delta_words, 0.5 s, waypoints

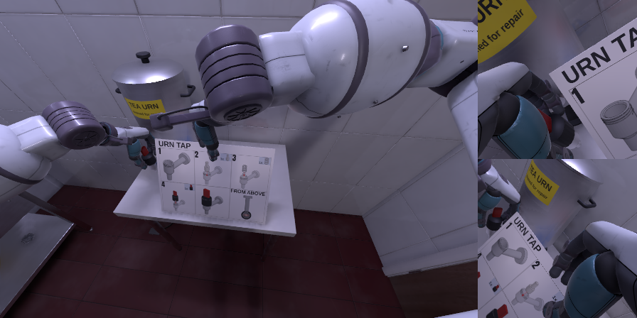R -79 294 313, -3 100 5, -40 -6 92, 36, tips 21 30 153, 33 86 154, 9 87 154. L -343 438 411, -2 100 -1, -8 -2 -100, 51, tips 21 -22 153, 34 -93 155, 9 -93 155. Base. Camera 629, 0 73 68, 100 0 0

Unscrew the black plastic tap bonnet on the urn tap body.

R away 1 open 1t500500500i500500500m500500500 L left 1 up 1 away 1 cw 14 tipright 1 close 2t501498500i500499500m500501500 B500500500
